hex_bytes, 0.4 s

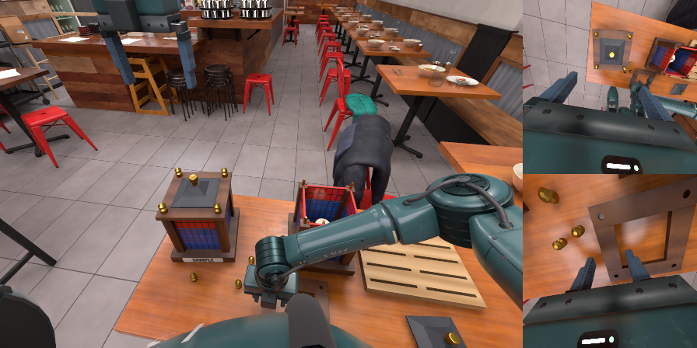R 21 583 192, 0 100 0, 99 0 -16, 54. L -183 128 402, 0 100 0, 99 0 -17, 110. Base. Camera 638, 0 66 75, 100 0 0

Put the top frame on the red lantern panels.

8018029EE80080080082A800800800800800800000800800800
